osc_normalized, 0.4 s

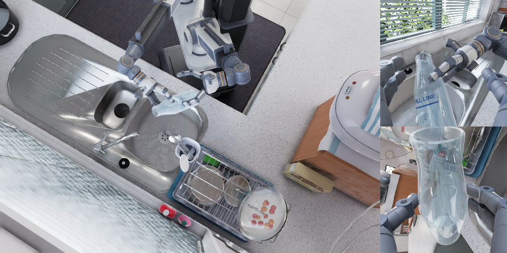R 318 540 377, -53 79 -29, 51 2 -86, 62, tips 0 -41 145, 12 36 147, -12 40 146. L 239 525 474, 97 -8 -21, -8 -100 0, 109, tips 0 64 146, 12 -62 147, -12 -62 147. Camera 321 920 1545, -6 -21 -98, -96 26 0

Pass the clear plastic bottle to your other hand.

[0.018, -0.053, 0.207, 0.129, -0.422, 0.073, 0.24, 0.000, 0.000, 0.000, 0.000, 0.000, 0.000, 0.000, 0.000, 0.000, 0.000, 0.000, 0.000, 0.000, 0.000, 0.000, -0.74, 0.000, 0.000, 0.000, 0.000, 0.000, 0.000, 0.000, 0.000, 0.000]
